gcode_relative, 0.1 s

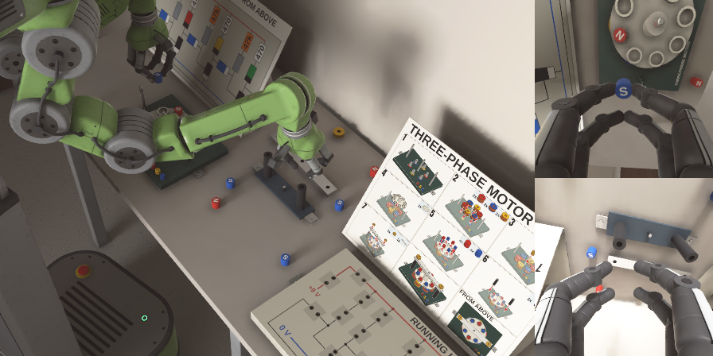R 409 -466 913, 30 1 -95, 0 100 1, 24, tips 19 -20 147, 18 20 147, -18 20 146, -18 -20 146. L 413 -9 922, 1 1 -100, -98 20 -1, 15, tips 18 15 147, 18 -16 147, -18 -6 144, -18 7 144. Base. Camera -427 -1011 2005, 52 40 -75, 62 -79 0

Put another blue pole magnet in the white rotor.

T1 G91 G1 X-27.5 Y-12.4 Z-9.1 A0.3 B0.2 C0.4 S24.1
T2 G91 G1 X-4.9 Y-5.7 Z-8.5 A0.0 B0.0 C0.0 S0.0
